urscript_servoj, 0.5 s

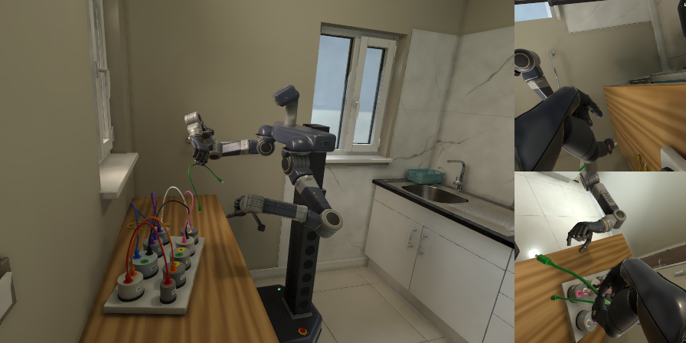R joints 16 84 -48 75 98 -98 -58, 482 1 1161, 21 10 -97, -43 90 0, 0, tips 18 39 106, 19 52 107, 6 45 63, -10 43 56, -22 42 51. L joints 99 51 -93 112 114 -83 -142, 349 173 980, 60 -59 -54, 70 72 0, 25, tips 15 -19 124, 15 -74 125, 6 -43 74, -10 -40 66, -21 -39 59. Torso joints 601. Base. Camera 620 1343 1504, -29 -92 -26, -96 29 6
servoj([0.2808, 1.4662, -0.8393, 1.3147, 1.7124, -1.7173, -1.0197]) # right
rq_move(255) # right
set_thumb([0.018, 0.039, 0.106]) # right
set_index([0.019, 0.052, 0.107]) # right
set_middle([0.006, 0.045, 0.063]) # right
set_ring([-0.010, 0.043, 0.056]) # right
set_little([-0.022, 0.042, 0.051]) # right
servoj([1.7246, 0.8902, -1.6198, 1.9609, 1.9928, -1.4399, -2.4762]) # left
rq_move(190) # left
set_thumb([0.015, -0.019, 0.124]) # left
set_index([0.015, -0.074, 0.125]) # left
set_middle([0.006, -0.043, 0.074]) # left
set_ring([-0.010, -0.040, 0.066]) # left
set_little([-0.021, -0.039, 0.059]) # left
set_torso([0.601])
set_base([0.000, 0.000, 0.0000])

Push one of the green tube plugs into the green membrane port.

servoj([0.1694, 1.4888, -0.8298, 1.2782, 1.7419, -1.7358, -1.0831]) # right
set_thumb([0.022, 0.064, 0.086]) # right
set_index([0.025, 0.029, 0.087]) # right
set_middle([0.006, 0.044, 0.063]) # right
set_little([-0.021, 0.042, 0.051]) # right
set_ring([-0.010, -0.040, 0.067]) # left
set_little([-0.021, -0.040, 0.059]) # left
